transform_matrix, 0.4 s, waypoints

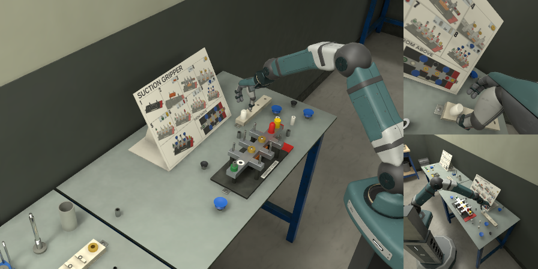R 239 -645 914, 0 0 -100, 25 -97 0, 50, tips 15 15 124, 23 79 125, 7 79 126. Base. Camera 898 680 1906, -27 -74 -62, -95 31 5
matrix: 0.969 0.247 -0.002 0.239 0.247 -0.969 0.005 -0.645 -0.001 -0.005 -1.000 0.914; gripper: 0.050; thumb: 0.015 0.015 0.124; index: 0.023 0.079 0.125; middle: 0.007 0.079 0.126
base: 0.000 0.000 0.000

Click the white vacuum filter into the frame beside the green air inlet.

matrix: 0.968 0.249 0.002 0.238 0.249 -0.968 0.001 -0.645 0.003 0.000 -1.000 0.909; gripper: 0.048; thumb: 0.015 0.018 0.124; index: 0.023 0.077 0.125; middle: 0.007 0.077 0.126
